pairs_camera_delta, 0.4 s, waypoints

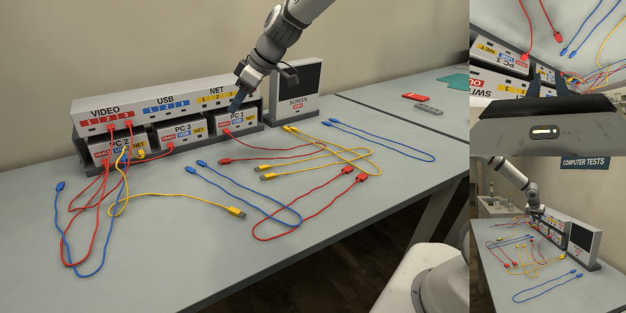R 0 -136 688, -47 65 60, -30 52 -80, 28. Camera 412, -5 -85 -53

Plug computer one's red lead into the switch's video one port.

position x=-8 y=+107 z=+37 rotation rx=-1.4 ry=-22.8 rz=-15.0
